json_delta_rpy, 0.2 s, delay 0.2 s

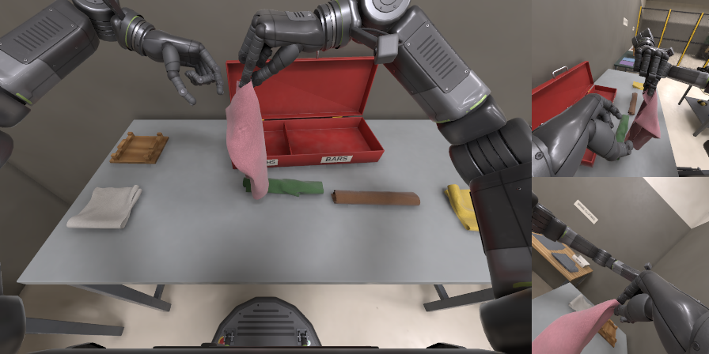R 431 34 1237, -2 62 -78, -19 77 61, 0, tips 10 39 126, 17 50 125, 7 45 63, -10 43 56, -22 42 51. L 477 125 1193, -57 -41 -72, -51 86 -9, 29, tips 15 -17 124, 15 -77 126, 6 -43 74, -10 -40 66, -21 -39 60. Base. Head 0 49. Camera 85 1 1397, 64 0 -77, 0 -100 0

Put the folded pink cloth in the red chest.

{"right": {"position": {"x": -0.1, "y": -0.7, "z": 0.1}, "grip": 0.01}, "left": {"position": {"x": -5.8, "y": -13.4, "z": -2.2}, "rotation": {"roll": 2.2, "pitch": 3.2, "yaw": -0.4}, "grip": 0.27, "thumb": {"thumb_x": -0.4, "thumb_y": 1.6, "thumb_z": 0.0}, "index": {"index_x": 0.1, "index_y": -0.8, "index_z": 0.0}}}
